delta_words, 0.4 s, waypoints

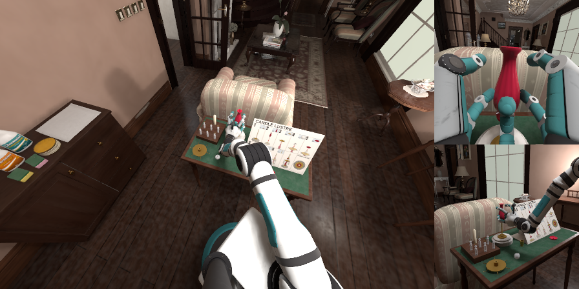R 143 729 693, 36 -9 93, 62 77 -16, 60, tips 0 -63 147, 60 -20 147, 15 26 150, 13 -17 93, -27 -8 149. Base. Camera 1704, 0 83 55, 100 0 0

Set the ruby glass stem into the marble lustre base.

R right 1 down 53 tipnear 2 tipleft 1 close 15t500500500i500500500m491488494r500500500l513506494 B500500500
